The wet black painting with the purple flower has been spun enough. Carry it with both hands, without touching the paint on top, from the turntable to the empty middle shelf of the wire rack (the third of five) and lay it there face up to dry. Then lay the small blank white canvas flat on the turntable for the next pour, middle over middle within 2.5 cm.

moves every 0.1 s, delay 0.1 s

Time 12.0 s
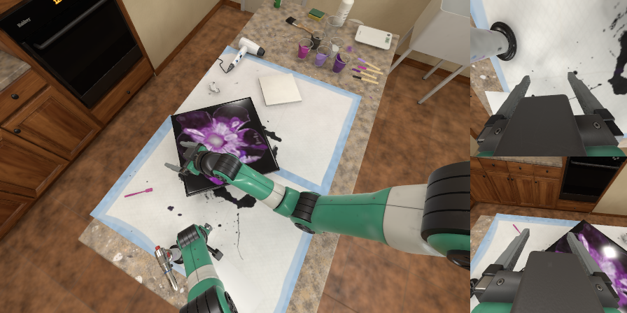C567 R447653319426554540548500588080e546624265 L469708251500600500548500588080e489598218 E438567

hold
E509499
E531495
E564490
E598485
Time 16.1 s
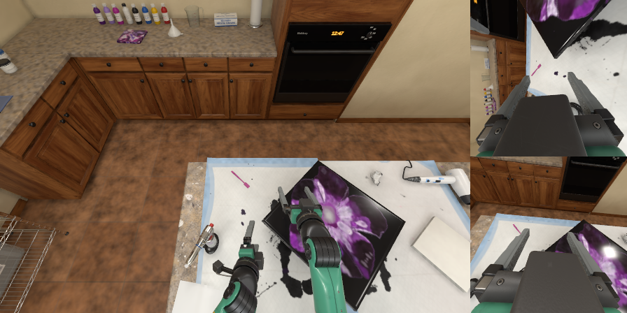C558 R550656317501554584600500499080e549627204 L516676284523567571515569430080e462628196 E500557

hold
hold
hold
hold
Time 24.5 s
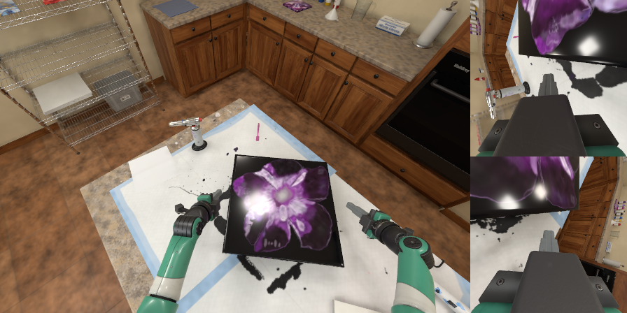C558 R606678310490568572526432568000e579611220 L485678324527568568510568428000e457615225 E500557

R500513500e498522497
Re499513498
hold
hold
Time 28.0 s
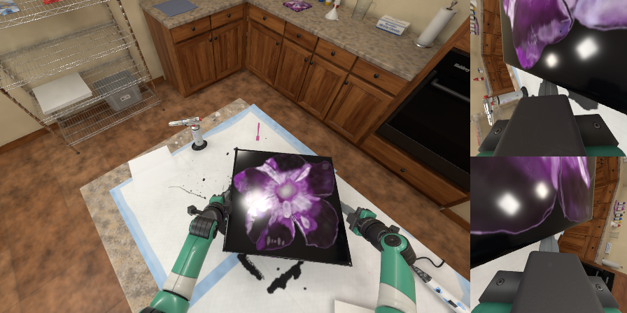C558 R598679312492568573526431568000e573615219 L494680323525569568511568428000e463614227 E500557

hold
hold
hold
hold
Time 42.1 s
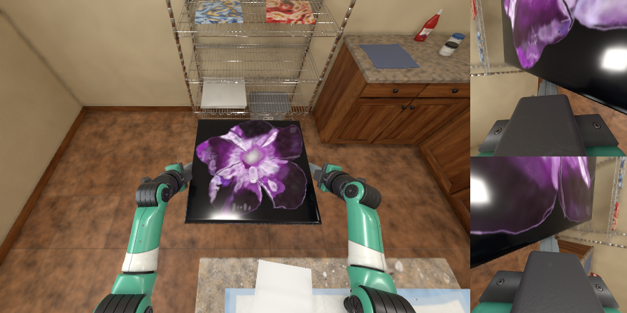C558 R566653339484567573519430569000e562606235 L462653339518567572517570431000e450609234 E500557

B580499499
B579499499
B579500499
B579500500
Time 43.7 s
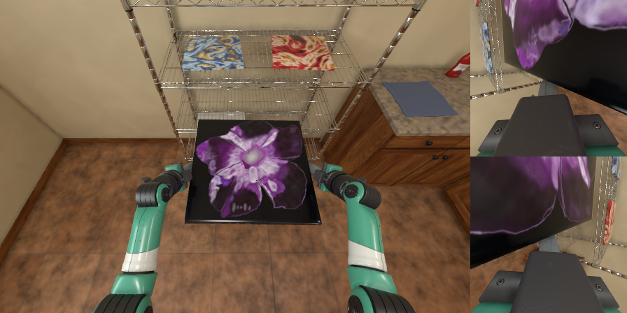C558 R566653339484567573519430569000e562606235 L462653339518567572517570431000e450609234 E500557

B546500499
B542500500
B537499500
B533500500
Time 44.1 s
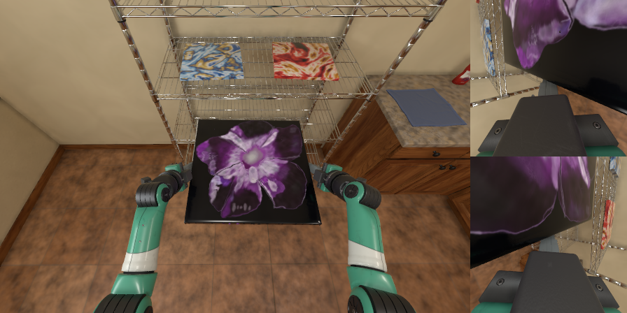C558 R566653339484567573519430569000e562606235 L462653340518567572517570431000e450609234 E500557

B528500500
B523500500
B518500500
B513500500
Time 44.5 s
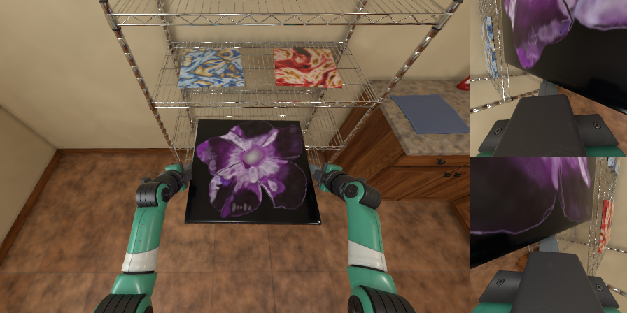C558 R566653339484567573519430568000e562606235 L462653340518567572517570431000e450609234 E500557

B509500500
hold
hold
hold
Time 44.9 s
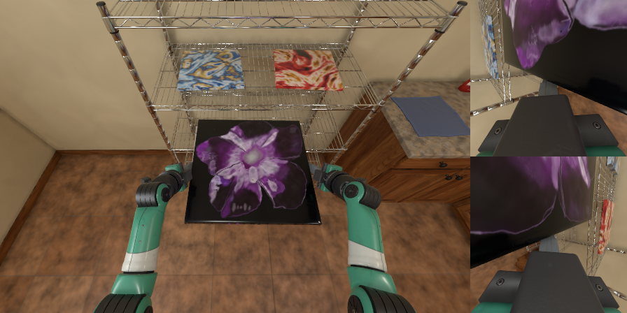C558 R566653339484567573519430569000e562606235 L462653340518567572517570431000e450609234 E500557

hold
hold
R492500501 L507499501
R493503501e498505500 L507502501e502504500
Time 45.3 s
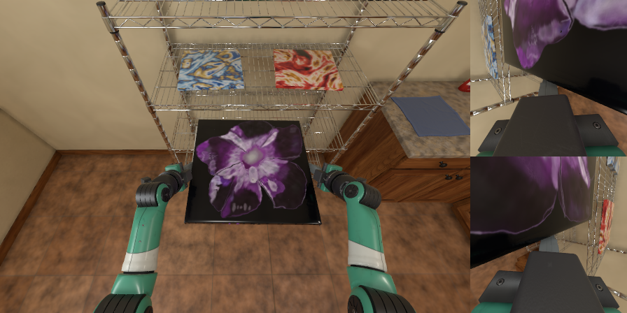C558 R566653339484567573519430569000e562606235 L462653339518567572517570431000e450609234 E500557

R493507501e498510500 L507506501e502508500
R493513501e498516500 L507512501e502515500
R493518501e498521500 L507517501e502520500
R493524501e498526500 L507523501e502525500
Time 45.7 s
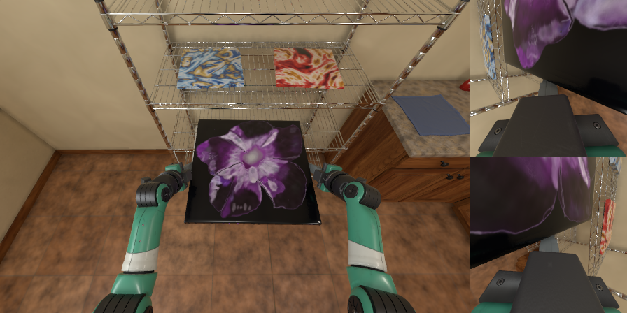C558 R566653339484567573519430569000e562605235 L462653340518567572517570431000e450609234 E500557

R492529501e498529500 L507528500e502528500
R493533501e498530500 L507533500e502530500
R493535501e498530500 L507535500e502530500
R493532501e498530500 L507533500e502530500
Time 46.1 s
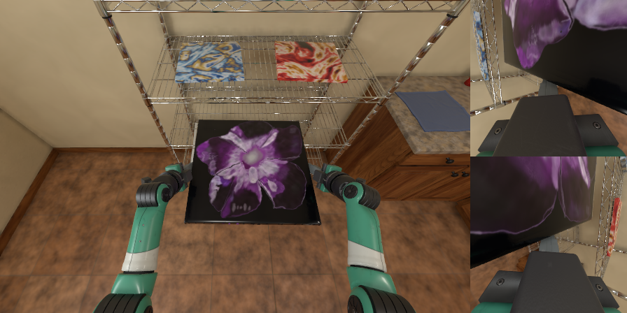C558 R566654339484567573519430568000e562605235 L462654340518567572517570431000e450608234 E500557

R493530501e498530500 L507530501e502529500
R493528501e498530500 L507527501e502529500
R493529501e498530500 L507527501e502529500
R493529501e498530500 L507528501e502529500
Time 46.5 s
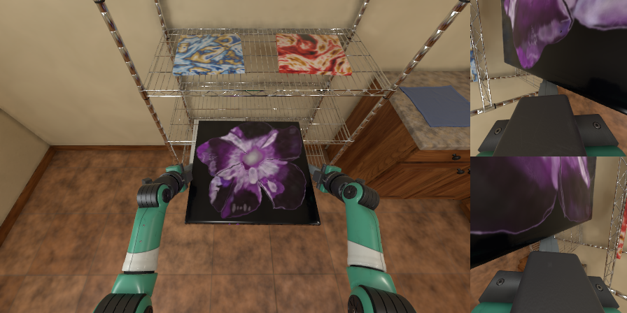C558 R566655339484567573519430568000e562605235 L462655340518567572517570431000e450608234 E500557

R493528501e498530500 L507527501e502530500
R493528501e498531500 L507527501e502530500
R493529501e498531500 L507528501e502530500
R493528501e498531500 L507527500e502530500
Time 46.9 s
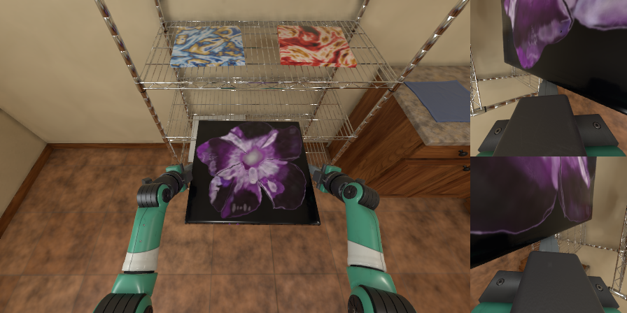C558 R566655339484567573519430568000e562605235 L462655340518567572517570431000e450608234 E500557

R493529501e498531500 L507528500e502530500
R493529501e498531500 L507528500e502530500
R493530501e498531500 L507529501e502530500
R492530501e498531500 L507529501e502530500
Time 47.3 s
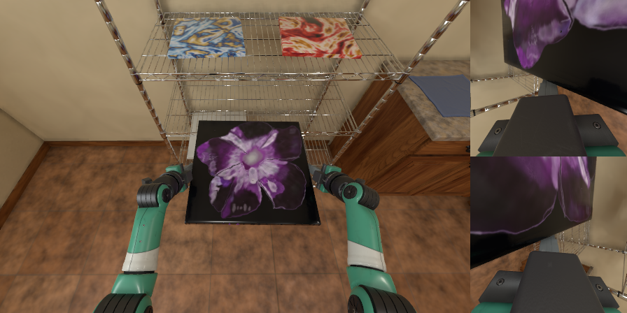C558 R566655339484567573519430568000e562605235 L462655340518567572517570431000e450608234 E500557

R493529501e498531500 L507528501e502530500
R493528501e498531499 L507528501e502530500
R493529500e498531500 L507528501e502530500
R493528500e498531499 L507527501e502530500
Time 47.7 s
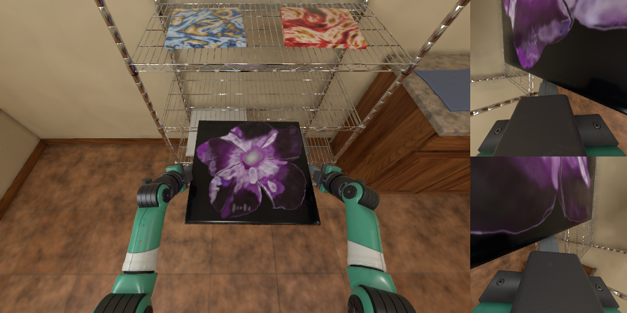C558 R566655339484567573519430568000e562605235 L462655340518567572517570431000e450608234 E500557

R493528501e498531500 L507527501e502530500
R493529501e498531500 L507528501e502531500
R493530501e498531500 L507529501e502531500
R493530501e498531500 L507529500e502531500
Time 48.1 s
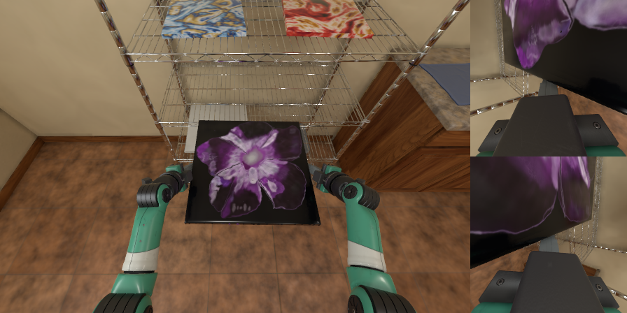C558 R566655339484567573519430568000e562605235 L462654340518567572517570431000e450608234 E500557

R492528501e498531500 L507526500e502530500
R492523501e498531499 L507522500e502530499
R493518501e498527499 L507517501e502526500
R493512501e498519499 L507512501e502518500
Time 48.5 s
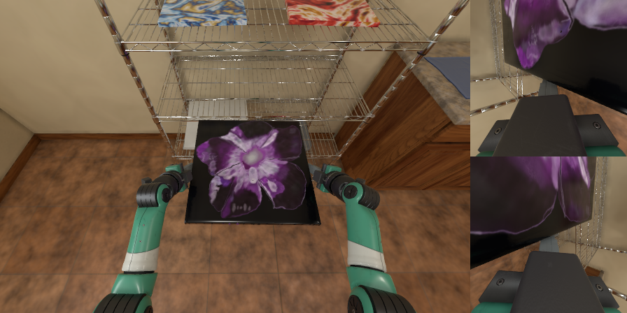C558 R566654339484567573519430568000e562605235 L462654340518567572517570431000e450608234 E500557

R493506501
hold
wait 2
B502500500
B507500500
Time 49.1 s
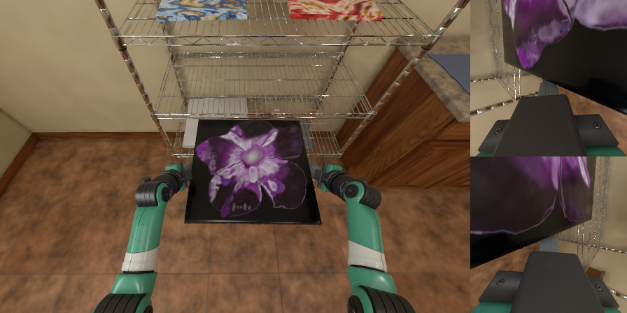C558 R566653339484567573519430568000e562606235 L462653340518567572517570431000e450609234 E500557

B515500500
B523500500
B532500500
B539500500
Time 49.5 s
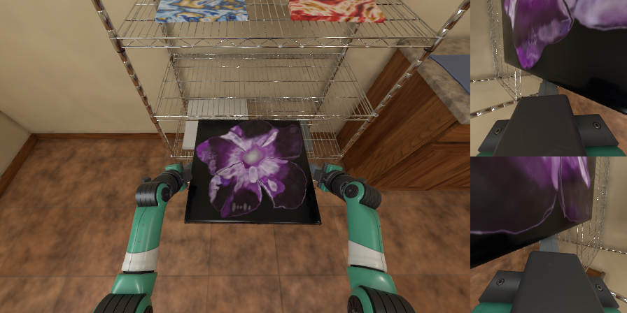C558 R566653338484567573519430569000e562606235 L462653339518567572517570431000e450609234 E500557

B546500500
B553500500
B559500500
B563500500
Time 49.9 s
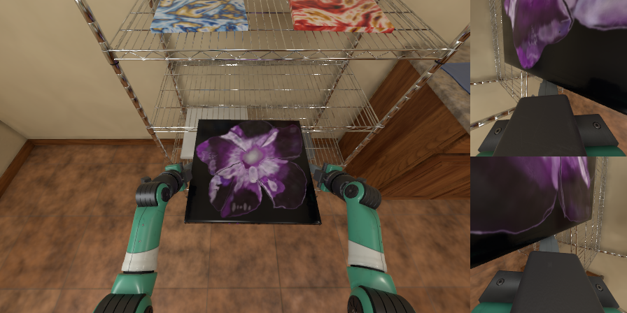C558 R566653338484567573519430569000e562606235 L462653339518567572517570431000e450609234 E500557

B567499500
B571499500
B573500500
B575500500
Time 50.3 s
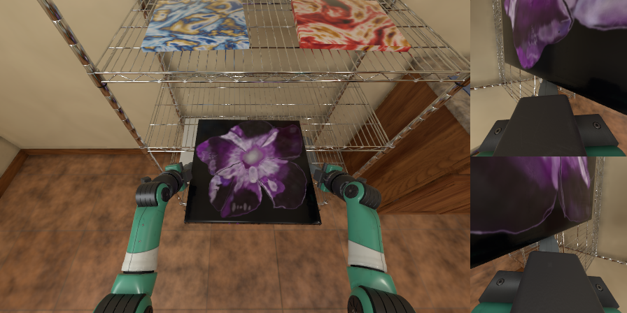C558 R566653338484567573519430569000e562606235 L462653339518567572517570431000e450609234 E500557

B575500501
B575500501
B574500500
B572500500
